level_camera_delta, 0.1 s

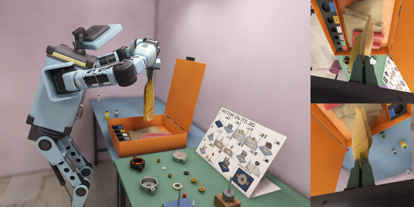R -23 225 1353, -2 91 41, -100 1 -8, 3. L -34 223 1451, 4 95 -32, 100 -1 8, 3. Base. Camera 642, 1 28 96, 100 -5 0

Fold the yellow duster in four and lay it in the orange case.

R488511496496494500499 L482510495496494500497
